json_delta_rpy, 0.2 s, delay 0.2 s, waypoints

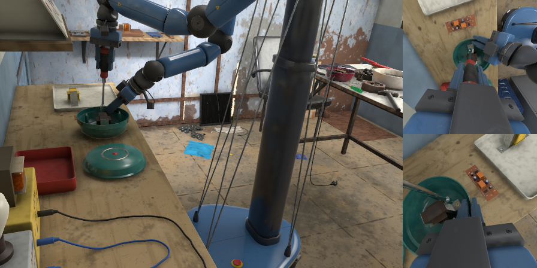R 531 -178 856, 65 -28 -71, -42 -91 -2, 11. L 552 -145 1028, 8 -1 -100, -92 39 -8, 30. Base. Camera 710 1100 1350, -36 -84 -41, -93 36 8

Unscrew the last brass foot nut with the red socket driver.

{"right": {"position": {"x": -0.1, "y": -0.1, "z": -0.1}, "rotation": {"roll": -0.6, "pitch": 0.6, "yaw": -0.2}, "grip": 0.00}, "left": {"position": {"x": -9.4, "y": 3.2, "z": -42.5}, "rotation": {"roll": 3.3, "pitch": -3.0, "yaw": -31.3}, "grip": 0.00}, "base": {"forward": 0.2, "left": 0.3, "turn_left": 0.0}}
